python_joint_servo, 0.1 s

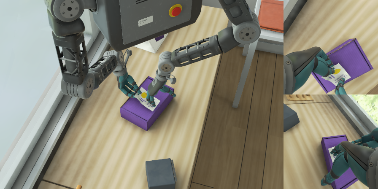R joints -30 29 -52 102 -2 -51 -15, 26 -100 121, -18 -38 -91, 26 87 -41, 90, tips 15 -6 124, 21 99 126, 4 99 125, -13 100 122. L joints -11 8 -45 79 21 -72 69, 127 -19 112, -73 -44 -52, -44 -27 86, 0, tips 15 -41 124, 21 -52 125, 4 -50 126, -13 -47 121. Torso joints 714. Base. Camera -853 432 1455, 56 -27 -78, -46 -89 -2
right.servo_j([-0.528, 0.503, -0.899, 1.780, -0.028, -0.883, -0.256])
right.gripper.move(0.090)
right.move_thumb(0.015, -0.006, 0.124)
right.move_index(0.021, 0.099, 0.126)
right.move_middle(0.004, 0.099, 0.125)
right.move_ring(-0.013, 0.100, 0.122)
left.servo_j([-0.186, 0.147, -0.780, 1.383, 0.361, -1.258, 1.203])
left.gripper.move(0.000)
left.move_thumb(0.015, -0.041, 0.124)
left.move_index(0.021, -0.052, 0.125)
left.move_middle(0.004, -0.050, 0.126)
left.move_ring(-0.013, -0.047, 0.121)
torso.move(0.714)
base.move(0.000, 0.000, 0.000)

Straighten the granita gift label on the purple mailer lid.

right.servo_j([-0.517, 0.485, -0.898, 1.739, -0.026, -0.860, -0.254])
left.servo_j([-0.182, 0.148, -0.778, 1.381, 0.364, -1.259, 1.200])
left.move_thumb(0.014, -0.052, 0.120)
left.move_index(0.021, -0.047, 0.123)
left.move_middle(0.004, -0.047, 0.123)
